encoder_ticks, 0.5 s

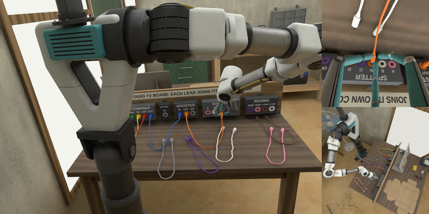R joints 68 65 -107 111 29 -37 3, 613 -288 80, 56 15 -82, 15 95 28, 16, tips 0 -14 200, 12 7 200, -12 7 199. Torso joints 486. Base. Camera -497 -338 616, 87 29 -40, 27 -96 -11
2827,2787,825,3306,2372,1630,2085,16,0,-14,200,12,7,200,-12,7,199,486,0,0,2048

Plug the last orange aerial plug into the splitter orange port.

2780,2722,834,3226,2314,1622,2190,16,0,-14,200,13,7,199,-12,8,199,486,0,0,2048
